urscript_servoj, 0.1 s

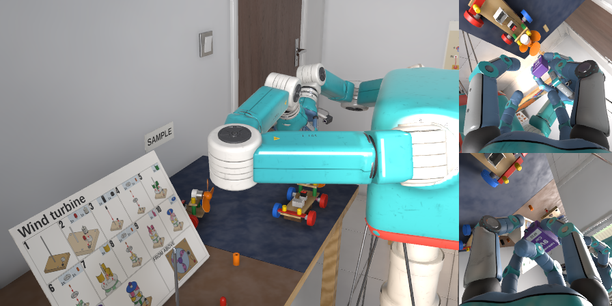R joints 43 58 -28 133 98 -71 -19, 334 -122 229, -1 71 -70, -1 70 71, 0, tips 0 -28 123, 19 0 126, 0 -17 85, -17 0 126. L joints 82 40 -60 122 -93 57 96, 333 -54 270, 0 -69 -73, 100 -5 5, 56, tips 0 34 123, 34 0 123, 0 -35 123, -35 0 123. Torso joints 424. Base. Camera 88 1108 689, 32 -87 -37, -94 -34 -1
servoj([0.7492, 1.0186, -0.4846, 2.3160, 1.7178, -1.2354, -0.3298]) # right
rq_move(255) # right
set_thumb([0.000, -0.028, 0.123]) # right
set_index([0.019, 0.000, 0.126]) # right
set_middle([0.000, -0.017, 0.085]) # right
set_ring([-0.017, 0.000, 0.126]) # right
servoj([1.4391, 0.6958, -1.0470, 2.1291, -1.6181, 0.9923, 1.6745]) # left
rq_move(141) # left
set_thumb([0.000, 0.034, 0.123]) # left
set_index([0.034, 0.000, 0.123]) # left
set_middle([0.000, -0.035, 0.123]) # left
set_ring([-0.035, 0.000, 0.123]) # left
set_torso([0.424])
set_base([0.000, 0.000, 0.0000])

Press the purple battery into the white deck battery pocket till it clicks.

set_thumb([0.000, -0.027, 0.123]) # right
set_index([0.010, 0.000, 0.123]) # right
set_ring([-0.009, 0.000, 0.123]) # right
servoj([1.4332, 0.6909, -1.0423, 2.1364, -1.6435, 0.9789, 1.7560]) # left
rq_move(142) # left
set_thumb([0.000, 0.035, 0.123]) # left
set_base([0.000, 0.000, 0.0002])
